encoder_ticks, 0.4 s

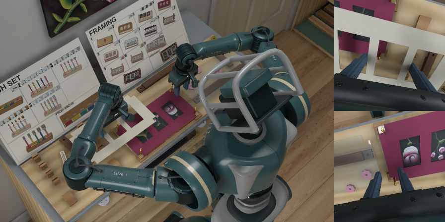R joints 79 38 -80 110 -97 95 -109, 419 -122 84, 1 2 -100, -1 100 2, 37. L joints 89 45 -90 104 -91 89 -121, 456 186 94, 1 0 -100, 0 100 0, 96. Torso joints 386. Base. Camera -326 693 1588, 39 -39 -83, -67 -74 3
2942,2475,1140,3301,940,3128,808,37,3061,2558,1020,3234,1008,3062,674,96,386,0,0,2048

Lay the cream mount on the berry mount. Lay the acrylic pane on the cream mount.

2962,2632,1177,3287,982,3148,641,37,3070,2417,1010,3264,1014,3056,844,84,384,0,0,2048
